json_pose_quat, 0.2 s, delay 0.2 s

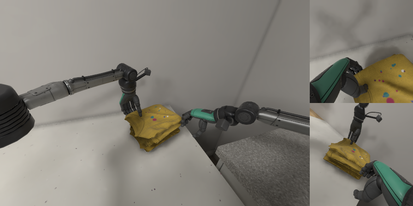R 537 -166 903, 11 25 -96, 78 57 24, 50, tips 15 15 124, 21 79 125, 4 80 125, -12 81 121, -28 82 109. L 640 64 915, -28 -34 -90, -72 -54 43, 35, tips 15 -22 124, 21 -72 125, 4 -72 125, -12 -73 121, -28 -74 109. Base. Head -2 22. Camera 173 -3 1270, 85 -3 -53, -3 -100 1
{"right": {"position": [0.537, -0.166, 0.903], "rotation": [0.007, -0.439, -0.887, -0.140], "gripper": 0.050, "thumb": [0.015, 0.015, 0.124], "index": [0.021, 0.079, 0.125], "middle": [0.004, 0.080, 0.125], "ring": [-0.012, 0.081, 0.121], "little": [-0.028, 0.082, 0.109]}, "left": {"position": [0.640, 0.064, 0.915], "rotation": [0.222, 0.876, -0.426, -0.051], "gripper": 0.035, "thumb": [0.015, -0.022, 0.124], "index": [0.021, -0.072, 0.125], "middle": [0.004, -0.072, 0.125], "ring": [-0.012, -0.073, 0.121], "little": [-0.028, -0.074, 0.109]}, "base": [0.000, 0.000, 0.000], "head": [-0.034, 0.385]}

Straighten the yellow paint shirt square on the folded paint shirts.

{"right": {"position": [0.537, -0.167, 0.903], "index": [0.021, 0.080, 0.125], "middle": [0.004, 0.079, 0.125], "ring": [-0.012, 0.080, 0.121]}, "left": {"position": [0.637, 0.063, 0.911], "rotation": [0.156, 0.886, -0.437, -0.016], "gripper": 0.033, "thumb": [0.015, -0.025, 0.124], "index": [0.021, -0.071, 0.125], "ring": [-0.012, -0.069, 0.121], "little": [-0.028, -0.070, 0.109]}}
